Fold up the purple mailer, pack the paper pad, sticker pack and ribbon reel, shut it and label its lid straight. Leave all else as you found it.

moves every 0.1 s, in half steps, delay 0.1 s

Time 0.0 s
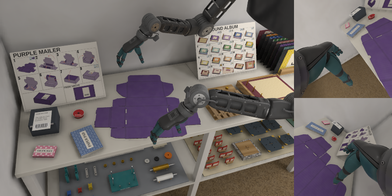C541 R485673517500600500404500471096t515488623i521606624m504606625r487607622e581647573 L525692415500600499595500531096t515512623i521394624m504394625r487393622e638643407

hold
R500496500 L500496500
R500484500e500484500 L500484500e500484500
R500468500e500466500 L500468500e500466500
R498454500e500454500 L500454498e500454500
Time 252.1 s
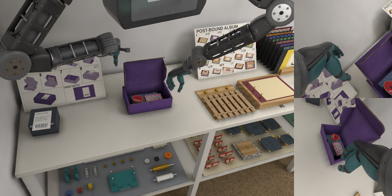C541 R547695494509599495414511549026t515527624i521568625m504568625r488568622e629580481 L471655511499595532504532405075t515498624i521408625m503408625r488407622e408610412

R555506559511468506500e537480649 L600496537497488501500
R523512585501468512500e516494653 L600496537497488501500
R498516603492468516500 L600498537496490500500
R485516605485468515500 L590498532496490500500
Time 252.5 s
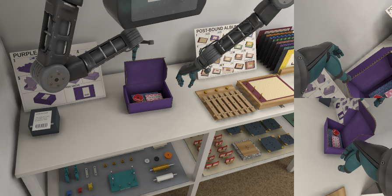C541 R556697506505600503405504530026t515527624i521568625m504568625r488568622e634578504 L489654517496595529512530405076t515499624i521408625m503408625r488407622e427622417

R477514608484468517500 L553498519498494499500
R475514611484468517500 L519498508
R472516608483468518500
R470516604484470517500e463546544
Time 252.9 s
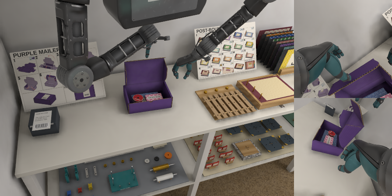C541 R552700528494600493400494507026t515527624i521568625m504568625r488568622e630580526 L502654522494596527517528405076t515499624i521408625m503408625r488407622e441626423

R449520579486472513500
R424526546488476510500
R406528507493484505500
R402528475496490503500
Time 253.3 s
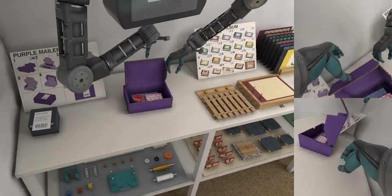C541 R539705545486597480402483487026t515527624i521568625m504568625r488568622e617596535 L502654522495596527517528405076t515499624i521408625m503408625r488407622e441627423

R399526460497494501500
R397526459498494499500
R398526462498494499500
R409524463
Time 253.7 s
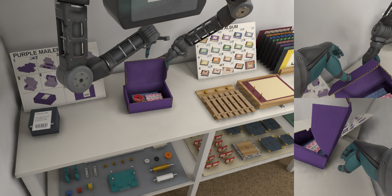C541 R520710538487597477403483483026t515527624i521568625m504568625r488568622e608604537 L502654522495596527517528405076t515499624i521408625m503408625r488407622e441627423

R446516469500498500500
R486508475
R509506480
R508506477
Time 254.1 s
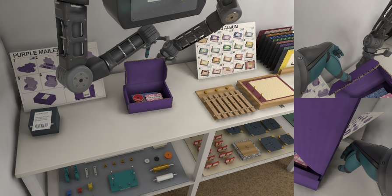C541 R508714531488596476403483481026t515527624i521568625m504568625r488568622e600610537 L502654522495596527517528405076t515499624i521408625m503408625r488407622e441627423

R506506476
R506504480
R504502488
hold
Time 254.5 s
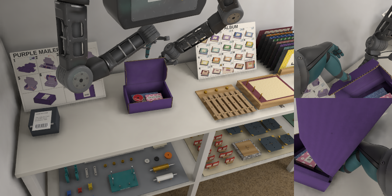C541 R509715527488596477403483481026t515527624i521568625m504568625r488568622e601611536 L502654522495596527517528405076t515499624i521408625m503408625r488407622e441627423

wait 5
R498500499
hold
hold
hold
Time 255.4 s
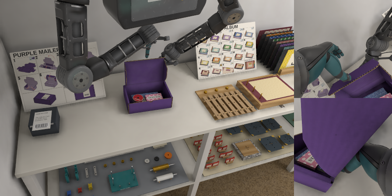C541 R509715526488596477403483481026t515527624i521568625m504568625r488568622e601611536 L502654522495596527517528405076t515499624i521408625m503408625r488407622e441627423

L498510499500502500500
L497518496498504499500
L498516492496502500500
L504508484494500499500
L511514463489500499500
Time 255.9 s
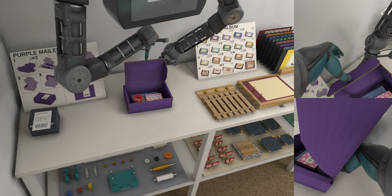C541 R509715526488596477403483481026t515527624i521568625m504568625r488568622e601611536 L501657520495597526515526405075t515499624i521408625m503408625r488407622e440626422

L514524444488500498500
L517536434488500498500
L518544432489500499500
L516550436t499501500
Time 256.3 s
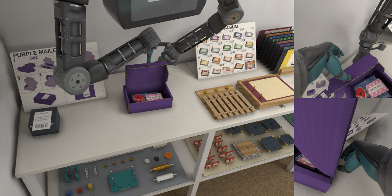C541 R509715526488596476403483481026t515527624i521568625m504568625r488568622e601611536 L504661510497598518516519403075t515498624i521408625m503408625r488407622e440624417

L515550442
L510550451503500499500
L508556455506500501500m501502500
L506564458508500502500
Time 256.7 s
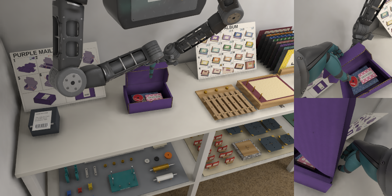C541 R509715526488596476403483481026t515527624i521568625m504568625r488568622e601611536 L507670499497598518516519403076t515499624i521408625m503407624r488407622e438622411

L504570466508500502500m501501502
L500574479507500504500i501501501m501500501
L496574491507500504500
Ri502499501 L491566504508500502500
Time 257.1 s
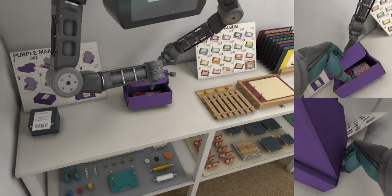C541 R509715528487597477403483482026t515527624i519568625m504568625r488568622e601611536 L510680491496596529515529405073t515499624i520411625m504411625r488409622e437620409

Ri504499501 L488556518508500502500i501495501m500494502
L492536523506500501500i500496500m500496501r499498500
L493522530t501500500i500498500m499496501
L490512536492500498500i500500499
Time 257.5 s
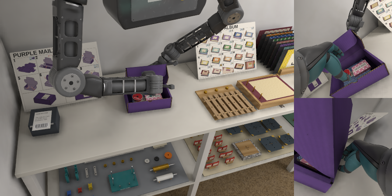C541 R509715526488596477403483481026t515527624i522567626m504568625r488568622e601611536 L508691493494593537514537408076t514499624i521407626m505408626r487407622e438623413

Ri500500499 L490506536488500498500i500501500m499498500
L494502524490500497500m500499499r501500500
Ri499500499 L499502511m500499499
hold
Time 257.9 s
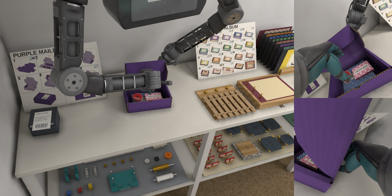C541 R509715526488596477403483481026t515527624i522567625m504568625r488568622e601611536 L507692498495595531515532406076t515499624i521407626m504407626r487407622e439623415

R500500500
hold
hold
Ri500500501 Lm500501500
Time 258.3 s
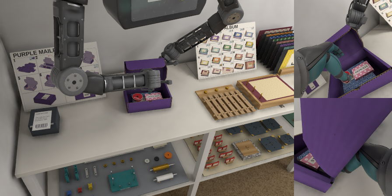C541 R509715526488596476403483481026t515527624i521567625m504568625r488568622e601611536 L507692499495595531515531406077t515499624i521408626m504406625r488407622e439624415

Lm500502500
hold
hold
hold
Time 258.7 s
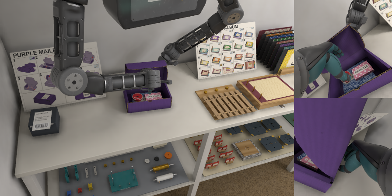C541 R509715526488596476403483481026t515527624i521567626m504568625r488568622e601611536 L507692499495595531515531406076t515499624i521408626m504408625r488407622e439624415

L506498455496500500500e491490484
L512494409493502501500e486480463
L515490386491504500500e485474451
L514480397492504498500e485472451
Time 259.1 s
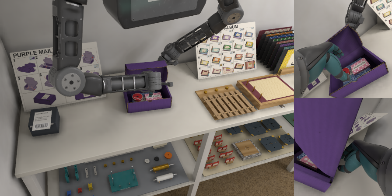C541 R509715526488596476403483481026t515527624i521567626m504568625r488568622e601611535 L509692486495596528514528405076t515499624i521408626m504408626r488407622e436620409

L510448426492502498500e482470457
L506416455494502499500e482470461
L500396487496500500500e486476467
L498394508496500500500
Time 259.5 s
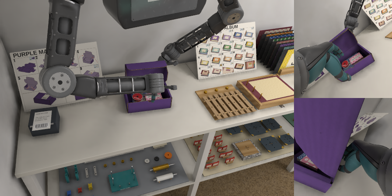C541 R509715526488596476403483481026t515527624i521567626m504568625r488568622e601611535 L510681473497597523513523404076t515499624i521408626m504408626r488407622e433615402

L494408542
L489430571
L486454595500500500500
L485470605
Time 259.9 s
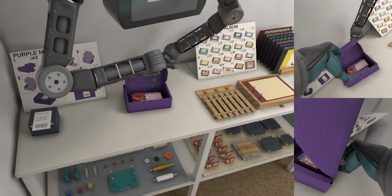C541 R509715526488596477403483481026t515527624i521567626m504568625r488568622e601611536 L508661483497598521513521403076t515499624i521408626m504408626r488407622e435616402

L484478611
L486480603
L492488566
hold
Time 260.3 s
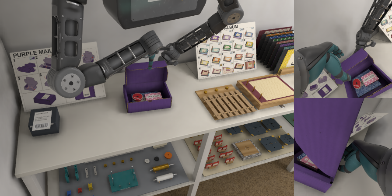C541 R509715526488596477403483481026t515527624i521567626m504568625r488568622e601611536 L505657502497598521513521403076t515499624i521408626m504408626r488407622e439621409

hold
hold
L488504544
L478510579
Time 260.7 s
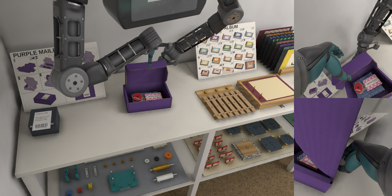C541 R509715526488596477403483481026t515527624i521567626m504568625r488568622e601611536 L505656505497598521513521403076t515499624i521408626m504408626r488407622e440622411

L481520565
L494528515
L499532488497500501500
L502530488496500500500
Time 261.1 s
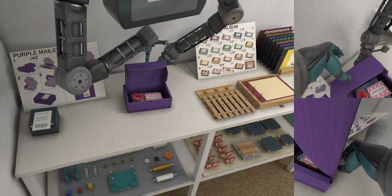C541 R509715526488596476403483481026t515527624i521567626m504568625r488568622e601611536 L502660516497598521513521403076t515499624i521408626m504408626r488407622e441625418

L505530482
L504532475496500498500
L506536467496500500500t500499500
L508538464496500500500t499499500
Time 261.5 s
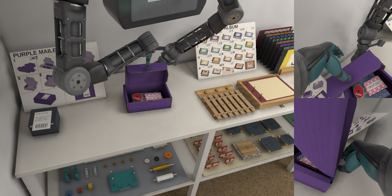C541 R509715526488596476403483481026t515527624i521567626m504568625r488568622e601611536 L503668511498598518513518402076t516499624i521408626m504408626r488407622e440624415

L510538460
L507540461
L507540465503500499500
L506542467506500501500
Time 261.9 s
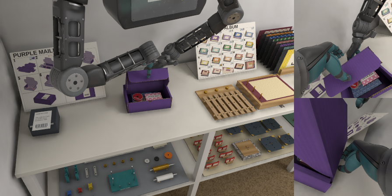C541 R509715526488596476403483481026t515527624i521567626m504568625r488568622e601611536 L505676503498599516513516402075t515498624i521408626m504408626r488407622e439622412

L504542471511500501500e488496496
L504542475514500503500
L501540485515500501500
L503538490515500501500
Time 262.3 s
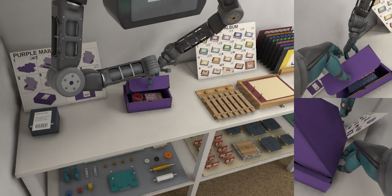C541 R509715526488596476403483481026t515527624i521567626m504568625r488568622e601611536 L506683498496597523513523404075t515498624i521408626m504408626r488407622e437621411

L498532499514500503500
L498524504512500502500
L498514512504500500500
L497508514496500498500
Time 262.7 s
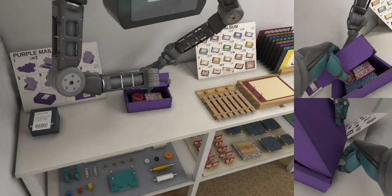C541 R509715526488596477403483481026t515527624i521567626m504568625r488568622e601611536 L506690498495594533512533406076t515498624i521407626m504408625r488407622e437622412

L497504514i500502500
L497502505497500501500
Li499502500
hold
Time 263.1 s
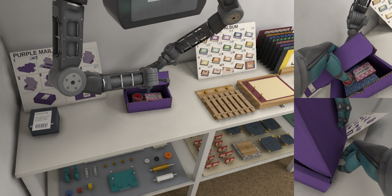C541 R509715526488596476403483481026t515527624i521567626m504568625r488568622e601611536 L506691500496595531512531406076t515499624i521407625m504408625r488407622e438623414

Lt501506500i499496500m500494500r500494500
L501498498t501513499i500491500m500486499r500488500
L501488498t501513498i500491500
L503462495496500498500t500507499m500493500
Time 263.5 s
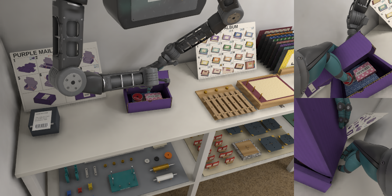C541 R509715526488596476403483481026t515527624i521567626m504568625r488568622e601611536 L506691500495595531512531406088t515505624i521402625m504402625r488401622e438623413

L503436495492500498500i500495498m500499500
L505424496481500497500t500499500
L506422501472500497500i500498499m500501500
L504424514468500497500t500499500i500499499e523504503
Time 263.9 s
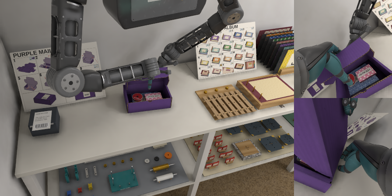C541 R509715526488596476403483481026t515527624i521567626m504568625r488568622e601611536 L506677499497598521513522403096t515511623i521397625m504395625r488395622e439620409

L499430527466500496500
L492450545466500496500
L490470553468502497500
L493486539481502497500
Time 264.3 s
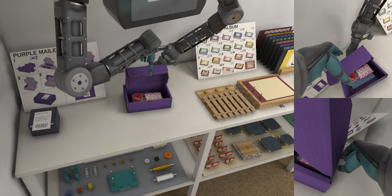C541 R509715526488596476403483481026t515527624i521567626m504568625r488568622e601611535 L506666503500600500514500401096t515511623i520400626m504395625r488395622e444623413

L497494514494500499500
hold
hold
hold
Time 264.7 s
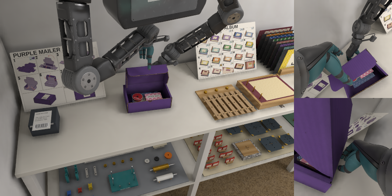C541 R509715526488596476403483481026t515527624i521567626m504568625r488568622e601611535 L505664507501600491513491401096t515511623i520400626m504395625r488395622e448625418

L500502500
L502502501
hold
hold
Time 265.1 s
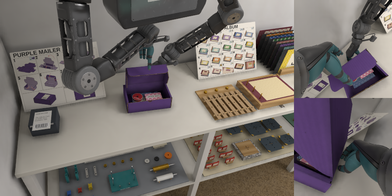C541 R509715526488596476403483481026t515527624i521567626m504568625r488568622e601611535 L505664507501600491513491401096t515511623i520400626m504395625r488395622e448625418

hold
L495510509496500500500t500491501i501508499m500512500r500511500
L492520516489500499500
L493526514488500498500t500492501m500505500r500510500
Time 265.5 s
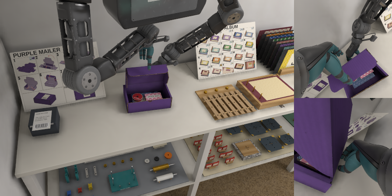C541 R509715526488596476403483481026t515527624i521567626m504568625r488568622e601611535 L504666508501599489513489401088t515506624i521404626m504402625r488401622e448625418

L498530504488500498500t500495500m500504500
L501532494488500498500t500494500i500502500
L504534488488500498500t500497500i500500501m500503500
L505538478489500499500
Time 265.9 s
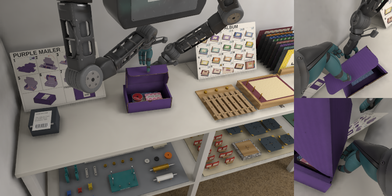C541 R509715526488596477403483481026t515527624i521567626m504568625r488568622e601611535 L504672508503598480513480403075t515498624i521409625m504408625r488407622e450626422

L506544472491500500500
L506550467
L505550469503500499500t499500500
L503546472513500500500
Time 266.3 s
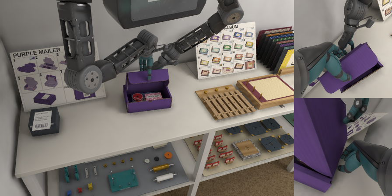C541 R509715526488596476403483481026t515527624i521567626m504568625r488568622e601611535 L506683502503597476512476404076t515499624i521408626m504408625r488407622e449625419

L502542479523500503500
L503538486525500504500
L501532494523500503500
L500520500i500501499
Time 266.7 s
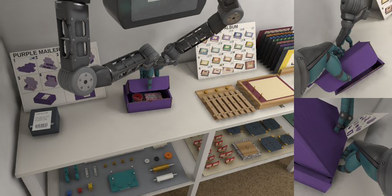C541 R509715526488596476403483481026t515527624i521567626m504568625r488568622e601611535 L506690499501599490513490401077t515500624i521408626m504408625r488407622e446624415

Lt499498500
hold
Lt500497501
L499502502503500499500
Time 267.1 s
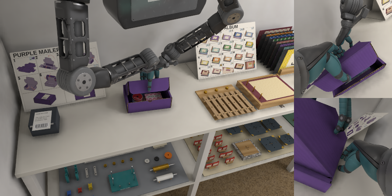C541 R509715526488596476403483481026t515527624i521567626m504568625r488568622e601611535 L506691499501600493513493401077t515500624i521408625m504408625r488407622e445623414

L499510502506500501500t500497501
L500520500511500501500t500496500
L500522500511500501500
L500520500509500500500i500500501
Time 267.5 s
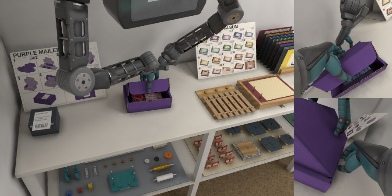C541 R509715526488596476403483481026t515527624i521567626m504568625r488568622e601611535 L506694500500600499513499401076t514499624i521408625m504408625r488407622e444623414

L499518497511500501500
L499518493512498502500
L500518491512498502500i499501500
L500518491514500503500t501497500
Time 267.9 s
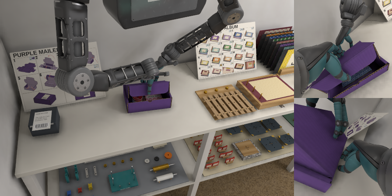C541 R509715526488596476403483481026t515527624i521567626m504568625r488568622e601611535 L506697499499600508513508401076t514499624i521408626m504407625r488407622e444623413

L501518489512500502500
L501516489511500501500t501497501
L499512493t501497501
Lm500502501
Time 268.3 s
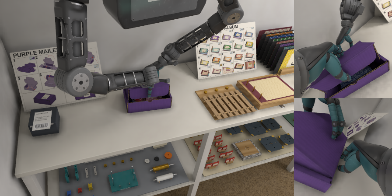C541 R509715526488596476403483481026t515527624i521567626m504568625r488568622e601611535 L507699498498599517512517402077t515498625i521407625m504406625r488407622e443622412

Li500503501m500503501
Lm500502500r500505500
Lt501493500i500505500m500503500
L503506499496500500500i500505500
L505506498491500500500
